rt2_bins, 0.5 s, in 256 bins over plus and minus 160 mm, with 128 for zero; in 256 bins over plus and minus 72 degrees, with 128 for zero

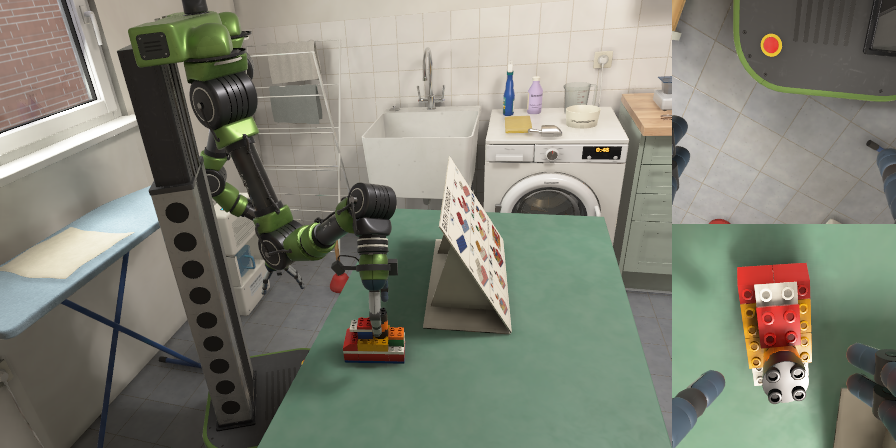R 347 -589 991, 2 9 -100, 25 96 9, 84, tips 0 -50 144, 12 51 146, -12 51 146. L 104 219 571, 4 0 -100, -100 0 -4, 126, tips 0 75 145, 12 -74 147, -12 -74 147. Base. Camera 223 -1432 1627, 6 89 -44, 99 -12 -11

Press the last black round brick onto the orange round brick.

0 115 145 206 108 124 134 0 128 118 129 128 140 128 128 141 129 128 128 128 128 128 128 0 128 128 128 128 128 128 128 128 128 128 128 128
